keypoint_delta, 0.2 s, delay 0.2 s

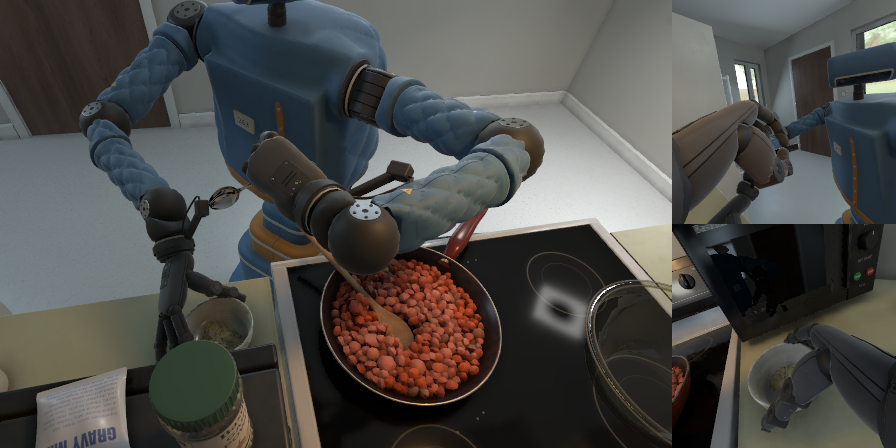R -142 611 329, 73 62 -30, -38 0 -92, 96, tips 13 -14 120, 30 111 121, 6 107 127, -22 144 97. L -52 369 453, -16 66 73, 78 54 -31, 0, tips 17 -35 108, 24 -52 109, 6 -44 69, -13 -41 62. Camera 644, 6 73 68, 100 -8 0

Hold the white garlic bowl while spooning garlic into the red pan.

R498444503497503495500502503t498518505i498487504m500487501r500500500 L500500501t501495497i500503498m500500500r500500500
